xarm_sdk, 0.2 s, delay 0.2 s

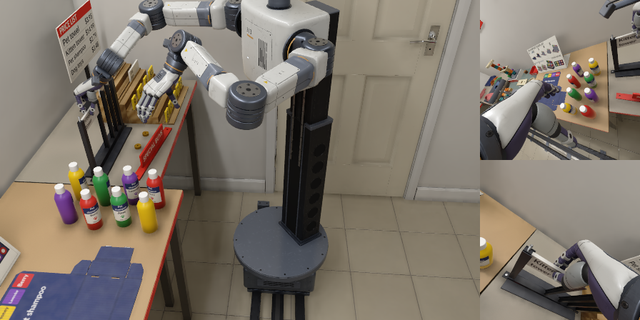R 657 -325 1024, 6 0 -100, 80 -60 5, 2, tips 15 37 124, 24 54 127, 6 54 125, -10 40 61, -21 38 55. L 502 13 1148, 0 0 -100, -100 0 0, 96, tips 15 12 123, 21 -106 124, 4 -106 125, -13 -107 122, -28 -104 102. Base. Camera 884 1160 1855, -40 -69 -61, -86 52 -2
right.set_servo_cartesian([657.5, -324.8, 1023.7, 177.2, -2.2, 53.0])
right.set_gripper_position(22)
right.move_thumb(14.9, 36.7, 124.4)
right.move_index(24.1, 54.0, 126.5)
right.move_middle(5.8, 54.4, 125.2)
right.move_ring(-9.8, 40.3, 61.4)
right.move_little(-20.7, 38.4, 54.9)
left.set_servo_cartesian([502.4, 13.1, 1147.6, 180.0, 0.0, -89.9])
left.set_gripper_position(850)
left.move_thumb(15.1, 12.0, 123.1)
left.move_index(21.1, -105.7, 124.2)
left.move_middle(4.0, -106.2, 125.3)
left.move_ring(-12.5, -106.9, 121.6)
left.move_little(-28.1, -104.4, 102.2)
base.move(0.0, 0.0, 0.0)

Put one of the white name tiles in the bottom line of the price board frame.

right.set_servo_cartesian([656.8, -325.5, 1010.7, 177.1, -2.3, 53.0])
right.set_gripper_position(0)
right.move_thumb(17.8, 60.4, 114.5)
right.move_index(21.3, 42.6, 122.2)
right.move_middle(5.3, 44.6, 120.2)
right.move_ring(-9.9, 40.5, 61.4)
right.move_little(-20.3, 38.5, 55.0)
left.set_servo_cartesian([502.3, 12.6, 1147.7, 180.0, 0.0, -89.9])
base.move(0.1, 0.0, 0.0)
